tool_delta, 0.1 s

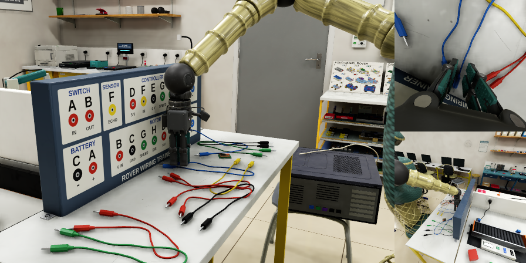R -47 348 1023, 0 100 -1, -18 -1 -98, 21. Camera 1233, 0 25 97, 100 -1 0

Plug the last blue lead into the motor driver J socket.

R495502511500500500500
